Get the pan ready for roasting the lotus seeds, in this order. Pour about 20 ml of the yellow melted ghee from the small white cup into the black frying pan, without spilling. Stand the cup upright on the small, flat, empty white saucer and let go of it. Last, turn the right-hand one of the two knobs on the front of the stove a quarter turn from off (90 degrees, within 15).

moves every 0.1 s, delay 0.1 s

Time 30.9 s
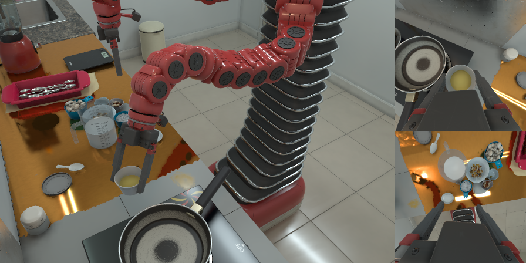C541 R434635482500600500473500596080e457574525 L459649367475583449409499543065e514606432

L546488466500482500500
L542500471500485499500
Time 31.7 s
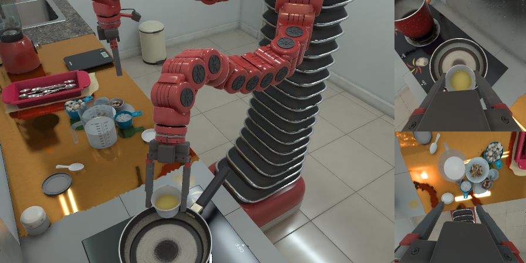C541 R434635482500600500474500596080e457574525 L482647350493583444401500513065e519606424

hold
hold
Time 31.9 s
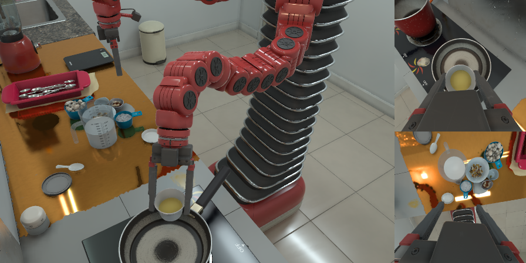C541 R434635482500600500474500596080e457574525 L484648349493583444401500512065e519607423

hold
hold
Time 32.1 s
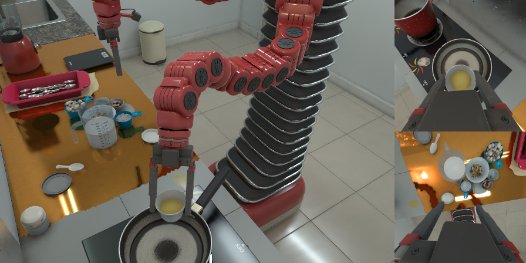C541 R434635482500600500474500596080e457574525 L484648349494583444401500511065e519606423

hold
L499499502
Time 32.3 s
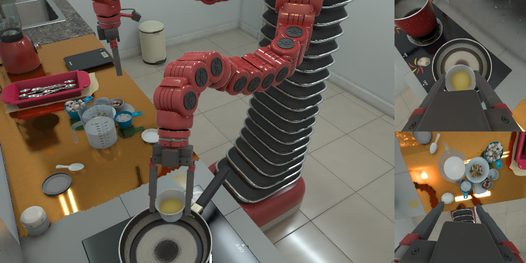C541 R434635482500600500474500596080e457574525 L484648349494583444401500511065e519606423

hold
hold
